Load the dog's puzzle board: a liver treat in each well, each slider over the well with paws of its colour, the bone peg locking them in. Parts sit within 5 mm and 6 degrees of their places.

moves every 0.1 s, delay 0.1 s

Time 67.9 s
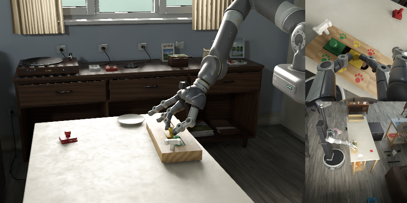C517 R517627558443574465440491579020t500477676i530608670m500520678r470608669e600510641

R502500489
hold
hold
hold
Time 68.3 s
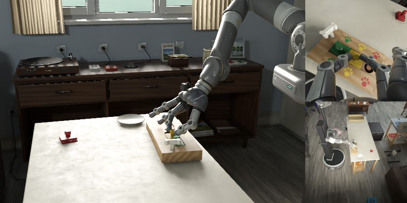C517 R517627555443574465440491579020t500477676i530608670m500520678r470608669e598510640

Rm500496499
R499499500t500501500m500499500
Rt500499500m500501500
R500500500t500498500m500502500
Rt500496500m500503500
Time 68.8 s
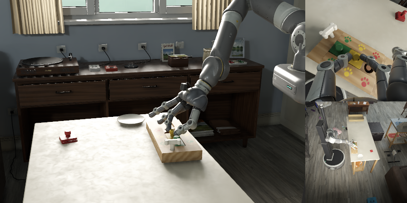C517 R517627555443574465440491579022t500476676i530608670m500521678r470608669e598510640

Rt500495500m500504500
Rt500494500i500508494m500507500r500508495
Ri500512491r500511492
Ri500513490r500512491
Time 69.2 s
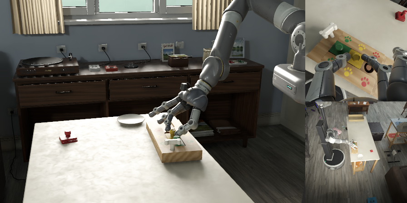C517 R517627555443574465440491579034t500470676i530614665m500528678r470614665e598510640

R500498500i500509493r500509493
R499489500i500506495r500506495
R496480500500502500500
R482477501500506500500e497480488
